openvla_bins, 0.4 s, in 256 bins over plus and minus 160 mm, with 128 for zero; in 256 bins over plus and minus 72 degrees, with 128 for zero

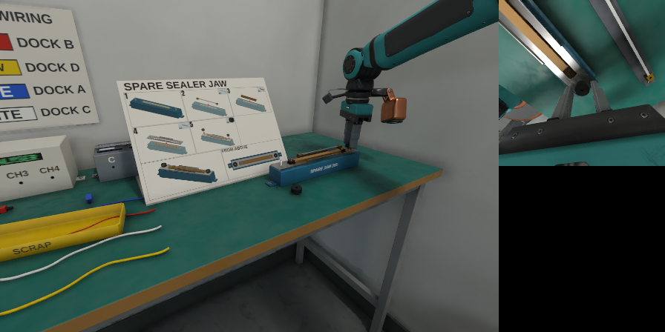R 318 -76 730, 1 93 37, -3 -37 93, 34. Camera 278, -1 -93 -37

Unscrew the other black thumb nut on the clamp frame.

128 128 128 129 202 157 78
